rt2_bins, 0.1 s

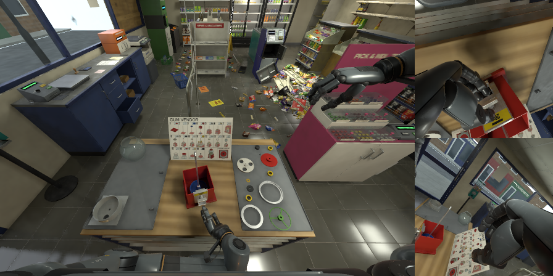R 517 -360 574, 9 39 -92, 18 90 40, 33, tips 17 22 124, 26 71 125, 6 71 125, -13 40 67. L 330 13 126, 88 48 -1, 1 -1 100, 24, tips 17 -26 123, 25 -67 124, 6 -67 125, -13 -40 66. Base. Head 0 46. Camera 130 -1 812, 70 0 -72, 0 -100 0

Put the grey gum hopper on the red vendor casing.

0 128 128 128 128 128 128 169 128 128 128 128 128 128 128 128 128 128 128 128 127 128 130 128 128 128 189 128 128 128 128 128 128 128 128 128 128 128 128 128 128 128 128 128
